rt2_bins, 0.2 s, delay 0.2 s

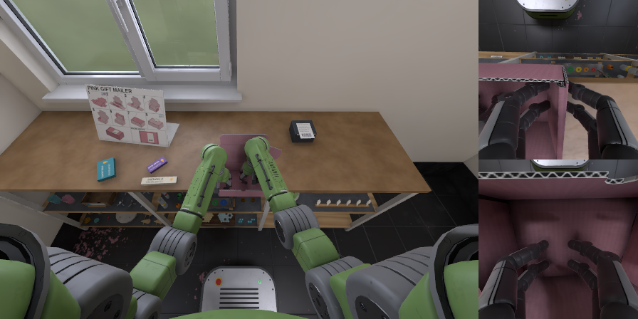R 546 -56 819, 4 5 -100, 0 100 5, 29, tips 19 -22 146, 18 23 146, -18 23 146, -18 -23 146. L 505 88 837, 8 -1 -100, 1 100 -1, 19, tips 18 15 145, 18 -20 145, -18 -19 145, -18 15 144. Base. Head 0 54. Camera 104 0 1602, 58 0 -81, 0 -100 0

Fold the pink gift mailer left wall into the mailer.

0 128 128 128 128 128 128 180 128 128 128 128 128 128 128 128 128 128 128 128 128 128 128 128 128 128 249 128 126 127 128 130 127 128 130 127 128 126 127 128 128 128 128 128
